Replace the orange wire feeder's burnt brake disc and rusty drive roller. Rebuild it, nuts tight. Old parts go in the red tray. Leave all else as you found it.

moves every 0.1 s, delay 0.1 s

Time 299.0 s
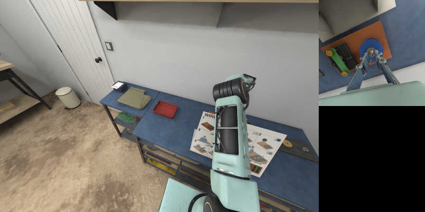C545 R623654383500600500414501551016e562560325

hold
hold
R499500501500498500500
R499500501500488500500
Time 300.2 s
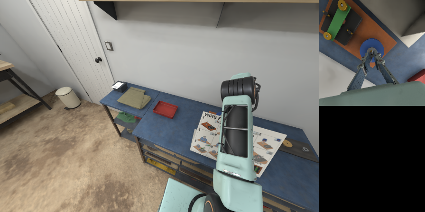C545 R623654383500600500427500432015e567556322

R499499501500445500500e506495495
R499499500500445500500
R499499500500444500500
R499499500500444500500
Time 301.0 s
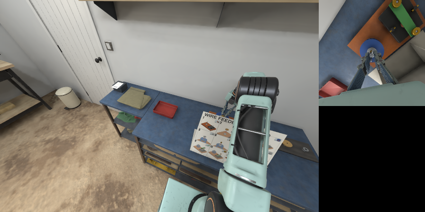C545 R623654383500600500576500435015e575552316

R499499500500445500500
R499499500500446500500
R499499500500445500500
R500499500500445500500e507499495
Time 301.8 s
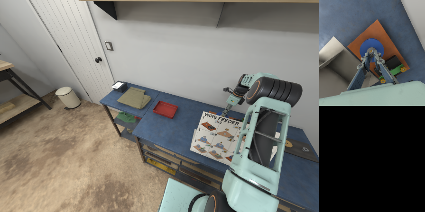C545 R623654383500600500565500576015e582552312

R500499500500446500500
R500499500500446500500
R501499500500446500500
R501499500500445500500
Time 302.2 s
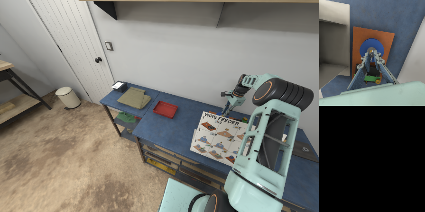C545 R623654383500600500488500599015e587552309

R501499500500448500500
R501499500500457500500
R501499500500468500500
R501499500500483500500
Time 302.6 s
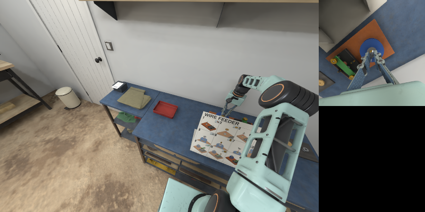C545 R623654383500600500423500563015e591553307

hold
hold
R500499500500500499535
hold
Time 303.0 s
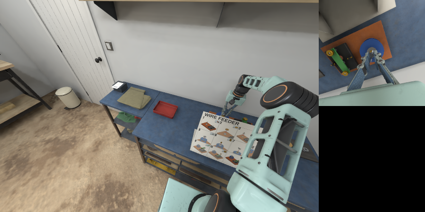C545 R623654383500600500414500551015e592554306

hold
hold
hold
hold
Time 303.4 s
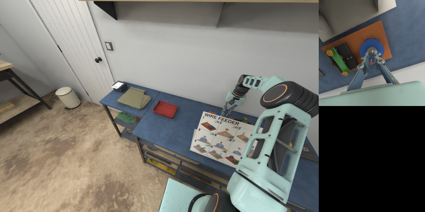C545 R623654383500600500414500550018e592553306

hold
hold
hold
hold
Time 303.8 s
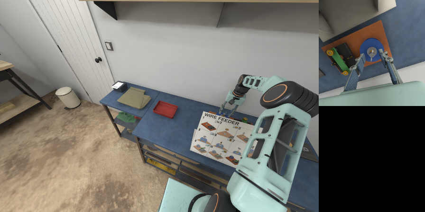C545 R623654383501600500414501551050e591553307

R500500500500502501500
R500500500500512501500
R501500500500525500500
R500500500500539500500
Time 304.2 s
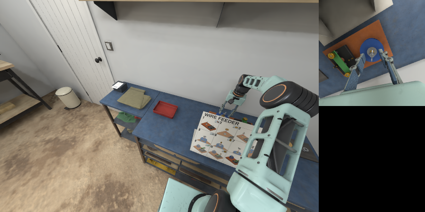C545 R623654383500600500425500566050e591553307

R499500500500549500500
R499500501500553500500
R500500501500554500500
R500500500500555500500
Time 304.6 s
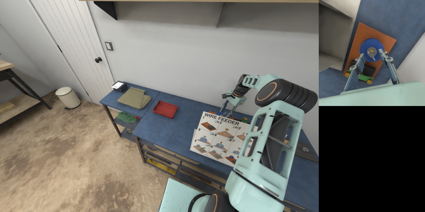C545 R623654383500600500483500599050e588552309

R500500500500555500500
R500500500500556500500
R500500500500555500500
R500500500500553500500e487499507
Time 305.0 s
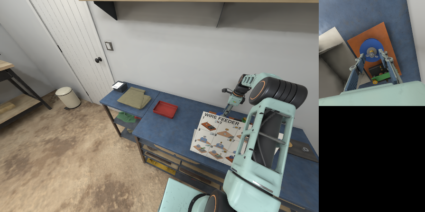C545 R623654383500600500562500578050e584552311

R500500500500555500500
R499500500500554500500
R499500500500554501500
R500500500500554501500
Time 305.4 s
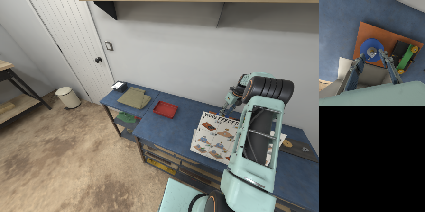C545 R623654383500600500600500496050e578552315

R500501500500555500500
R500501500500554500500
R500500500500555500500
R500499500500554500500
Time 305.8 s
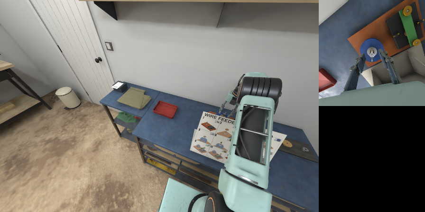C545 R623654383500600500572500430050e575552317

R500500500500555500500
R499500500500555500500
R500500500500554500500
R500500500500554500500e489506507
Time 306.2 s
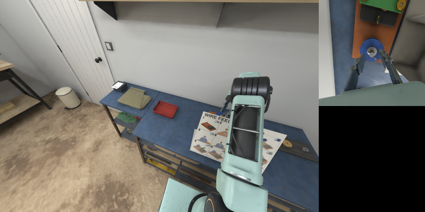C545 R623654383500600500486500401050e570554320

R500501500500555500500
R500500500500554500500
R500500500500554500500
R500500500500555500500
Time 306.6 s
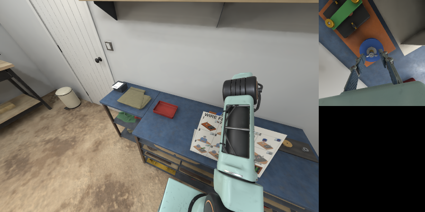C545 R623654383500600500417500445050e566557323

R499501500501554500500
R500501500500555500500
R500500500500553500500
R500500500500544500500
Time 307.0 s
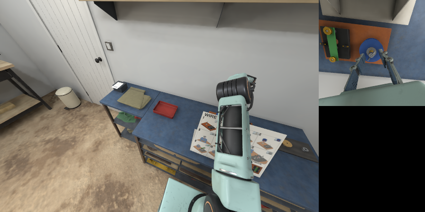C545 R623654383500600500403500523050e562559324

R500500500500531500500e494506504
R500500500500516500500
R500501500500505500500
hold
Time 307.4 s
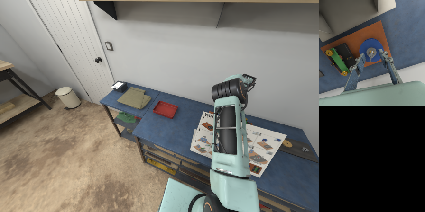C545 R623654383500600500414500551050e561561325

hold
R500500500500500500460
R500499500500500500460
R500499500500500500460
R500500500500500500460
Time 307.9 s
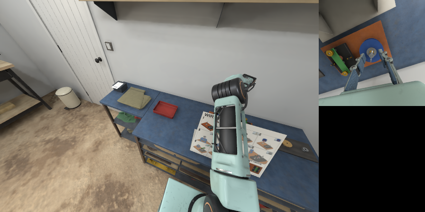C545 R623654383500600500414500551044e561561325

R500500500500500500467
hold
hold
hold
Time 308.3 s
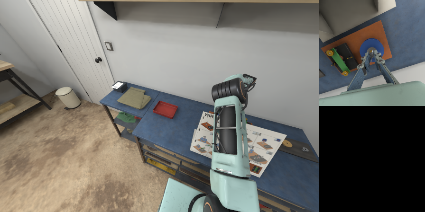C545 R623654383500600500414500551015e561561325

R499500501500498500500
R499500501500488500500
R499500501500475500500
R499500501500461500500
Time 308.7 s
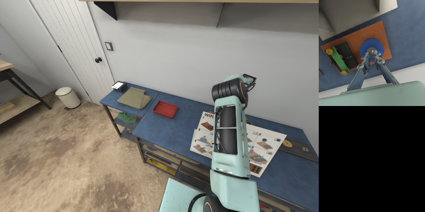C545 R623654383500600500410500545015e561561325

R499500501500450500500
R499500501500445500500
R499500501500444500500
R499500501500444500500
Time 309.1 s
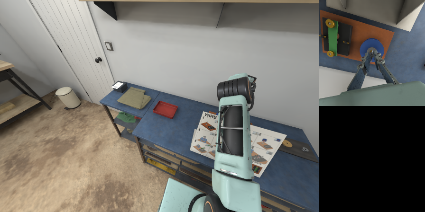C545 R623654383500600500403500477015e564558323

R499500501500444500500
R498500501500445500500
R498499501500444500500
R498499501500444500500e507497496
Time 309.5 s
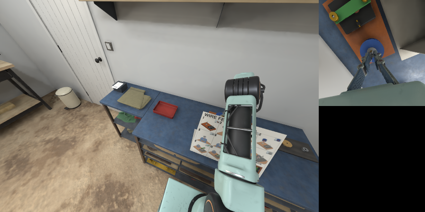C545 R623654383501600500451500413015e568555321

R498499500500443500500
R499499500500444500500
R499499500500445500500
R499499500499444500500
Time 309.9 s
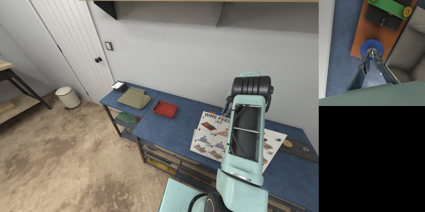C545 R623654383501600500542500409015e572552318

R499499500499444500500
R499499500500445500500
R499499500500444500500
R499499500499445500500
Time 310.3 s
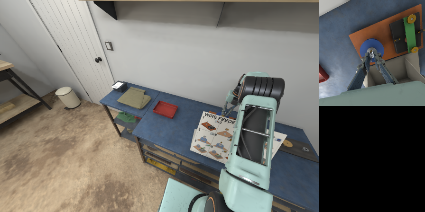C545 R623654383500600500595500470015e577552315

R499499500500444500500
R500499499500445500500
R500499499500445500500
R500499499500445500500
